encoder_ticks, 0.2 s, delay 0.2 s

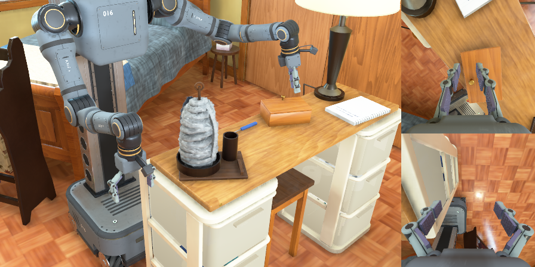R joints 24 0 86 0 -110 0, 531 -216 696, 0 0 -100, 0 -100 0, 106. L joints 16 59 90 46 -98 -128, 486 552 819, 12 23 -97, 82 -57 -3, 35. Torso joints 582. Camera 1394 -670 1462, -67 55 -51, 63 78 1
2316,2048,3030,2047,799,2048,106,2233,2721,3069,2568,929,591,35,582

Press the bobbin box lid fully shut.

2316,2048,3030,2047,799,2048,106,2308,2746,3030,2585,879,545,60,582
